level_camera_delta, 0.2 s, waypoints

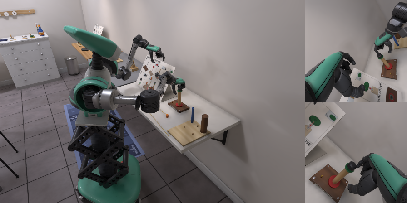R 159 672 1250, 20 96 18, 71 -26 66, 35, tips 15 13 124, 13 84 125, 6 44 74, -10 40 66, -21 39 59. L 25 509 1425, 31 95 -5, -89 31 32, 43, tips 15 -7 120, 15 -87 121, 6 -43 75, -10 -40 66, -21 -39 60. Base. Camera 840, -2 52 86, 100 4 0

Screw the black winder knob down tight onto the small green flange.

R503501499500500500494t500503500i502493500m500499500r500500499l500500500 L500500500500500500501t500500500i500499500m500500500r500501500l500500500 B500500500
